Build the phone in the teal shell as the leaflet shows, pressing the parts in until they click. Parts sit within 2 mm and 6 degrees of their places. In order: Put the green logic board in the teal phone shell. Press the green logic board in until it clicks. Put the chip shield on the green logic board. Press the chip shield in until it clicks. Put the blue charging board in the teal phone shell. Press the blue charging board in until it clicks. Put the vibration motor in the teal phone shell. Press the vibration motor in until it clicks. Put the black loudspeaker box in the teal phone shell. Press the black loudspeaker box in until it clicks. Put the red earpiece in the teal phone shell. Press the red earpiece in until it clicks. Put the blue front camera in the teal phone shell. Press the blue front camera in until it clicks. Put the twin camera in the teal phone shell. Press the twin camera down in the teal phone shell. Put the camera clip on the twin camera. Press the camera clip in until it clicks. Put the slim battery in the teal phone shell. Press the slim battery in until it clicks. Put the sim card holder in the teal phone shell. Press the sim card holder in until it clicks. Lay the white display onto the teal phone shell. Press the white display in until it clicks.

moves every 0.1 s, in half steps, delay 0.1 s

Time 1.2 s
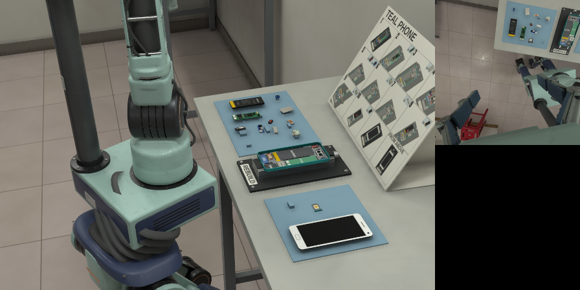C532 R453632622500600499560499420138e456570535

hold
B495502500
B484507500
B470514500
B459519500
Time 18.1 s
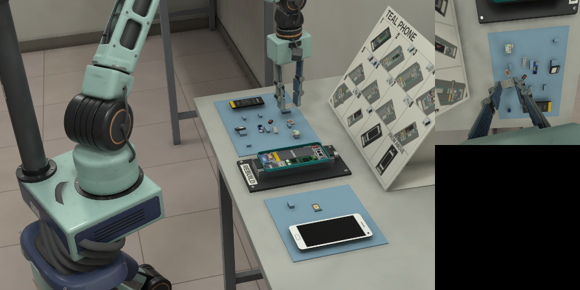C532 R534699611501600501407501462033e460591581

R508488380499510501500
R507494379499510501500
R508498380499510501500
R507502381497510500500
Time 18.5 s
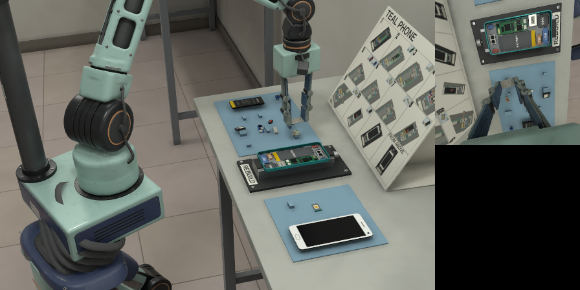C532 R535696585500600501405500469033e459585570

R508506386497510500500
R506510398500510500500
R505514429500508500500
R501512458
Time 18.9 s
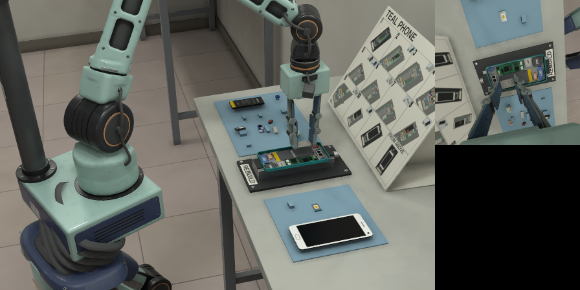C532 R537697560500600501403500477033e461582562

R501508483497502500500
hold
hold
hold
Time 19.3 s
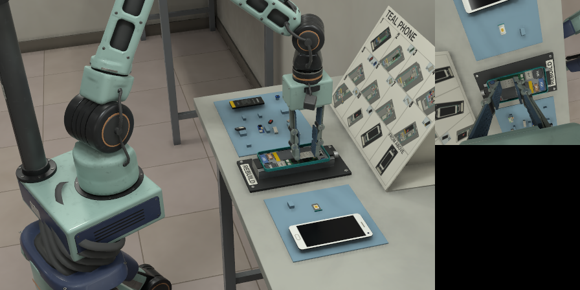C532 R537699555500600500402500479033e462582561

hold
R503504500
R503508500
R501510501
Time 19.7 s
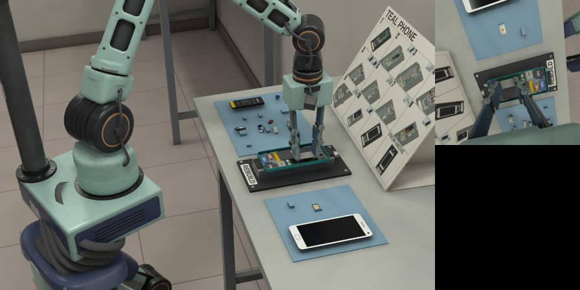C532 R537699555500600500402500479033e463582561

R500508500
R500506500
hold
hold
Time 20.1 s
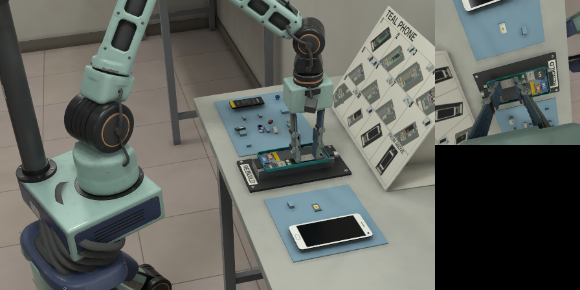C532 R537701555500600500402500479033e464583561

R500500500500500500510
R500500500500500500506
hold
hold
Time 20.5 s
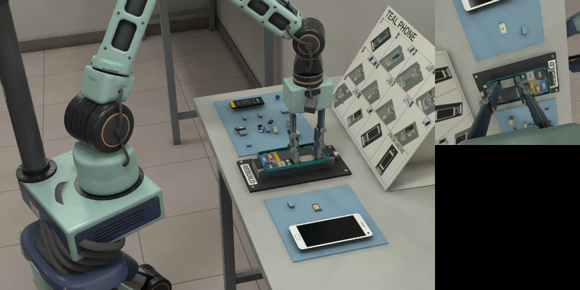C532 R537701555500600500402500479039e464583561

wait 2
R500492500
R500488500
hold
R500504500500500500461
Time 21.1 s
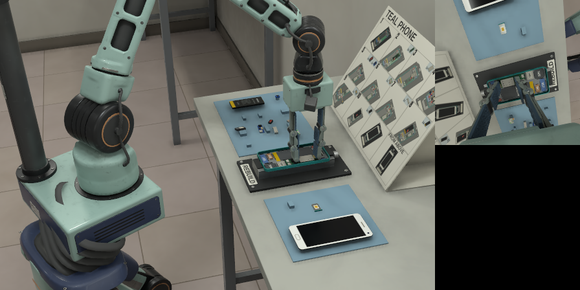C532 R537700555500600500402500479039e463583561

hold
R500504500
hold
R500502500
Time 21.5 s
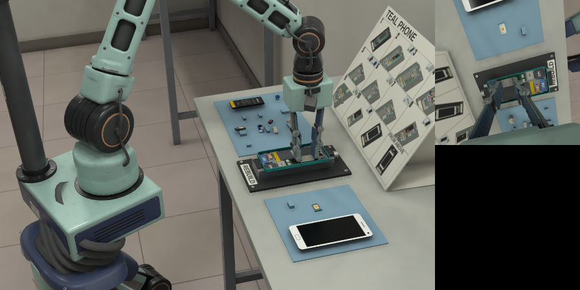C532 R537700555500600500402500479015e463583561

R500506500
R500510500
R500510500
R500510500
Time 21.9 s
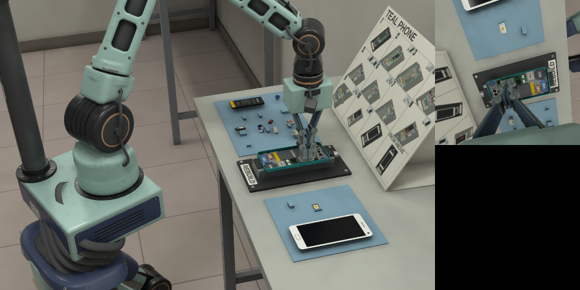C532 R537701555500600500402500479000e464583561

R500514500
R500518500
R500522500
R500526500
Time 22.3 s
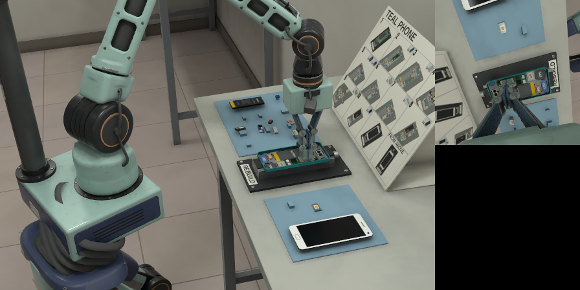C532 R537702555500600501402500479000e464583561

hold
hold
R500504500
R497482506499498501540
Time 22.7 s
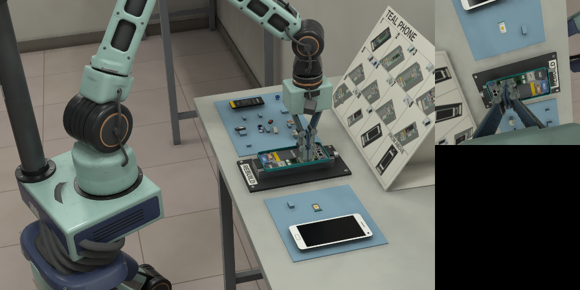C532 R537702555500600501402500479000e464583562

R485452531500486500500
R470436558500468500500
R459458579499446499500
R454484592499428499500
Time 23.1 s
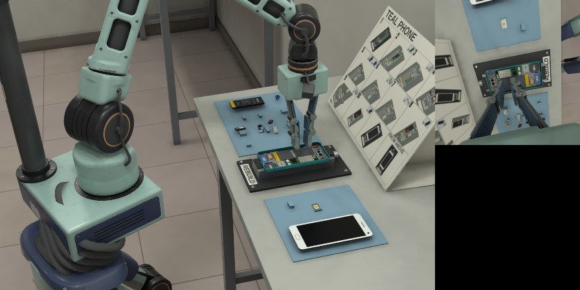C532 R534693561500600500405500468023e457580559

R450502596500420500500
R450514596500420500500
R451524597499420501500
R454530592499422501500
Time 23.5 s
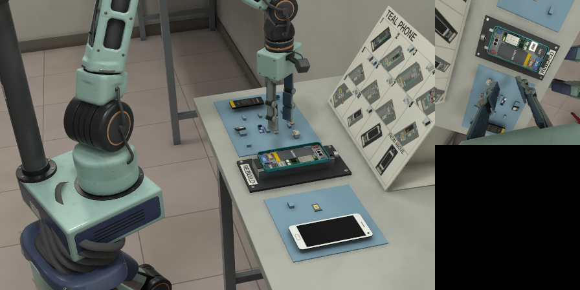C532 R522693584501600500445500416046e451578560

R458538583501422501500
R462542574501424501500
R476538547503442500500
R489530524503462500500
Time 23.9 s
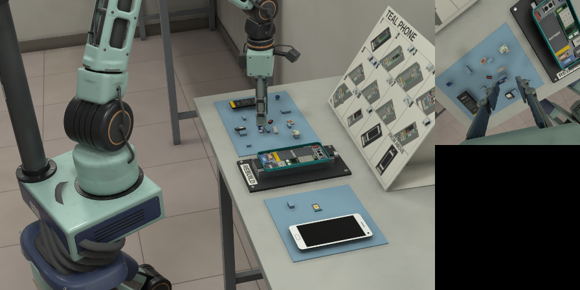C532 R513702602500600499500499400046e452580566

R497516506500482500500
R499506501500496500500
hold
R501498499
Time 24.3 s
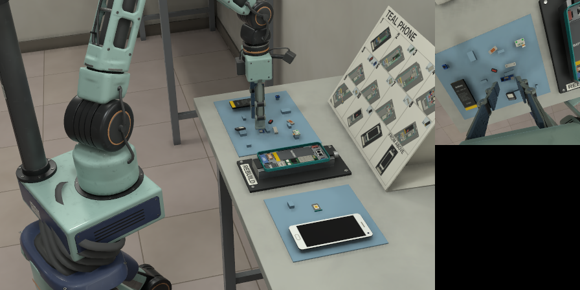C532 R512705603500600500512500401046e453581567

hold
hold
hold
R499512499
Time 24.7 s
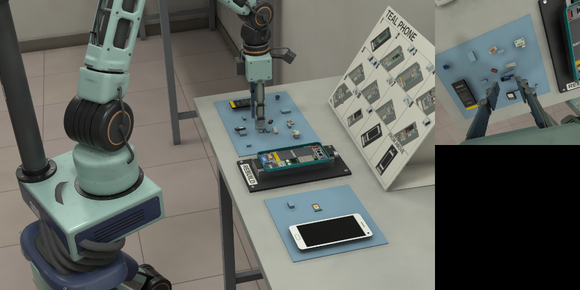C532 R512705603500600500511500401046e453581566

R500522497
R500524497
R500516500
R499510501
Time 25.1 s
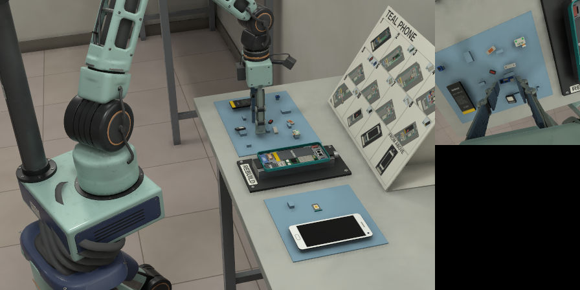C532 R513709603500600500511500401046e455582568

R499506501
R500504500
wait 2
R500502500500500500488
hold
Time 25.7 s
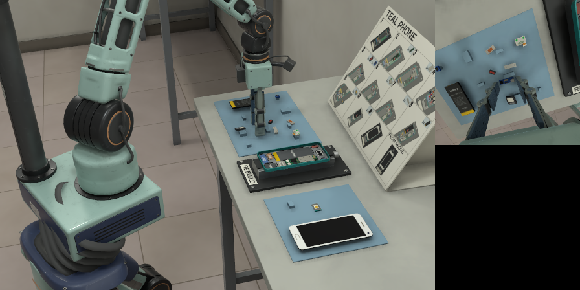C532 R512710603500600500511500401046e455583568

hold
hold
hold
hold
R499502501501500499496
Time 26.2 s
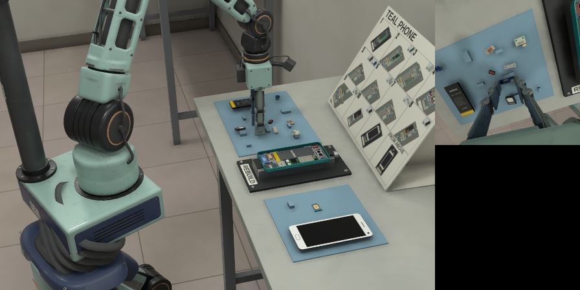C532 R512710603500600500511500401037e455583568

hold
hold
hold
hold
R500482497
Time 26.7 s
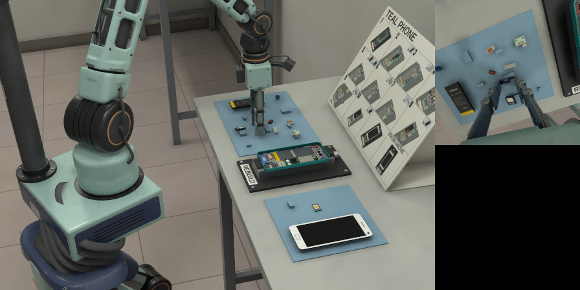C532 R512710603501600500511500401037e455582568

R499462487501498501500
R499448458500496500500
R500448429500496500500
R497460409499496501500
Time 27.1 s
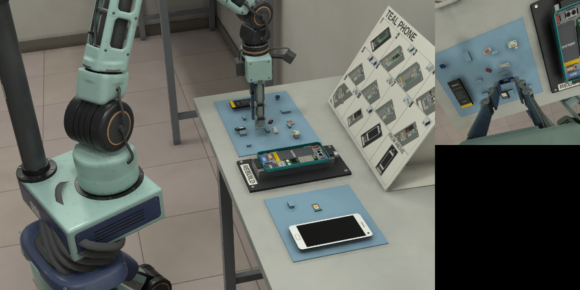C532 R512701597501600501513501401037e452579562

R498474401499494501500
R498486398
R498496398497496500500
R499504402497494500500
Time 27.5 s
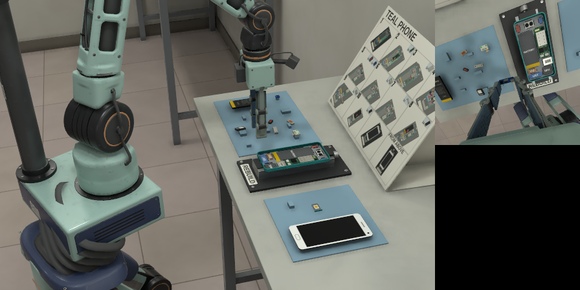C532 R511696572501600501517501402037e445573546

R500510415499494499500
R499514441
R500514465497498500500
R500508486
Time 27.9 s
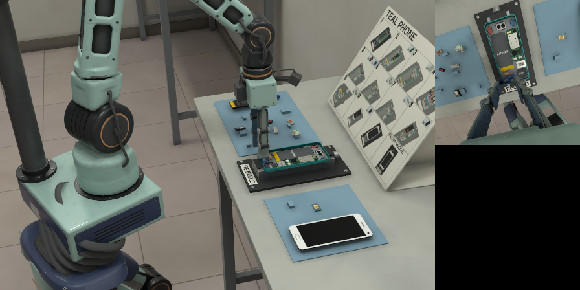C532 R511698559501600501520501402037e444572542

R500504497
R500500500500500500500
R500500500
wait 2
R501502499
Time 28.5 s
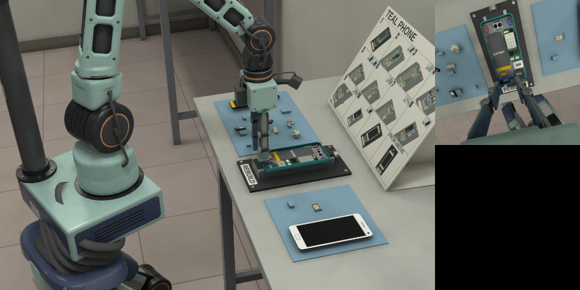C532 R511699558501600500521500402037e445572542

R503506497500498500500
R501506499
R500504500
R500504500
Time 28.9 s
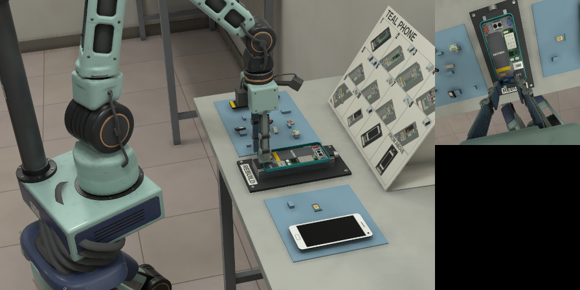C532 R511700558501600500522500402037e445573543

hold
hold
R500500500500500500510
R500500500500500500506
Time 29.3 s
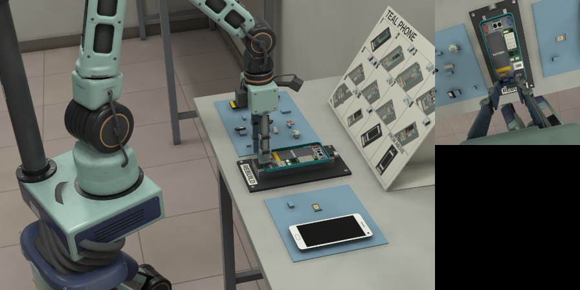C532 R511700558501600500522500402037e446573543

hold
hold
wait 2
R504496502
R507494502500500500460
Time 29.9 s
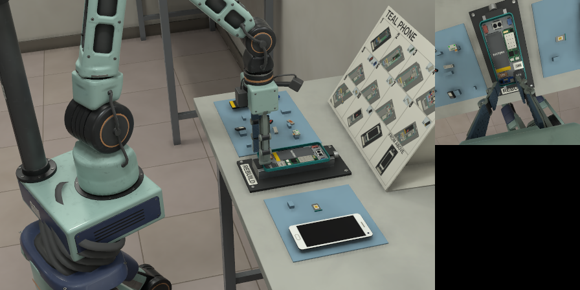C532 R511700558501600500522500402043e446573543

R513500502501500501460
R516506502501500501460
R511506503500500500463
R503504503
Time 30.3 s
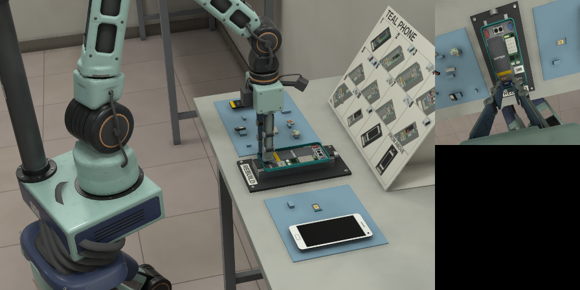C532 R514700558500600501521501402018e448573545

R499506501
R500512500
R500512500
R500512500
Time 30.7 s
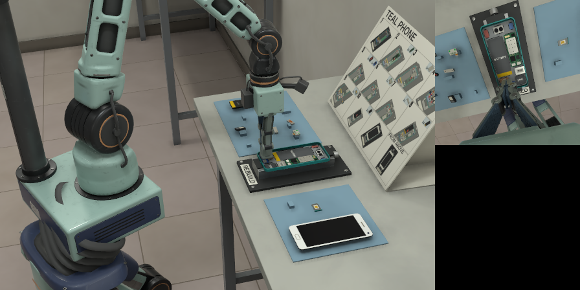C532 R514702558500600501521500402000e449574546

R500514500
R500518500
hold
hold
R500498500499498501500
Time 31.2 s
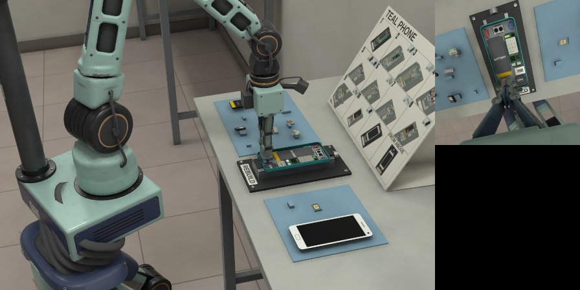C532 R514702558500600501521501402000e449574546

R503476509499494501526
R516456537500490500500
R527452570501488499500
R537472592500488500500e518512546
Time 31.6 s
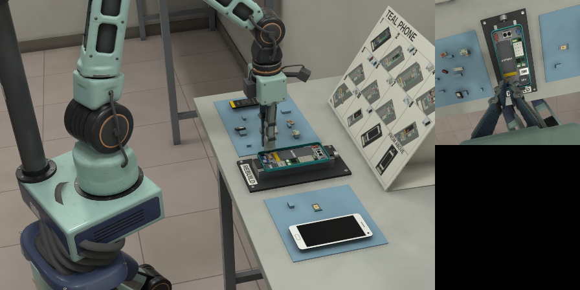C532 R517696564500600500527500404015e448574545

R539490598500488500500
R542504600500488500500
R541512596500488500500
R539520598501486499500
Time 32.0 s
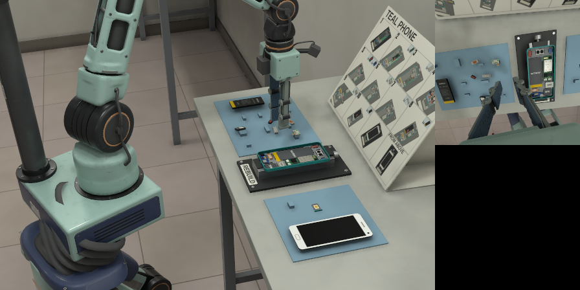C532 R527694588499600499536500407032e457580560

R538526596501486499500
R537532589501488499500
R531536575501488499500
R521532549
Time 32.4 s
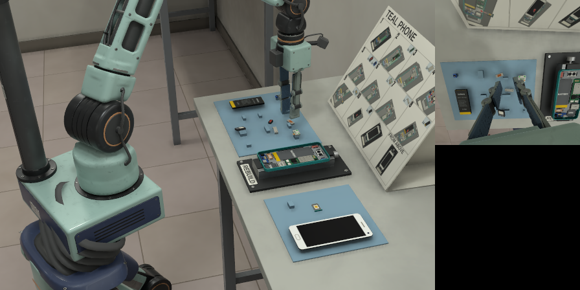C532 R534700605499600499544499410032e464587570

R512524524501494499500
R505512509
hold
hold
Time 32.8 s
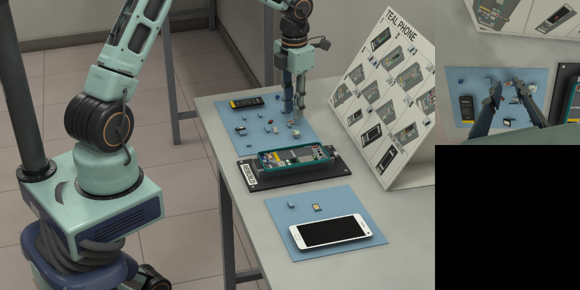C532 R536705611500600499548500412032e468592575

hold
hold
R500514500
R500524500501498499500
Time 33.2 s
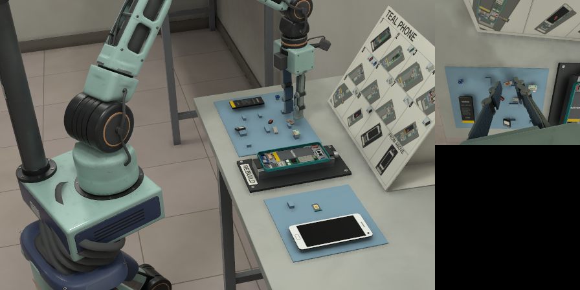C532 R536705610500600500548500412032e468592575

R500524500
R500514500
R499510501
R500508500
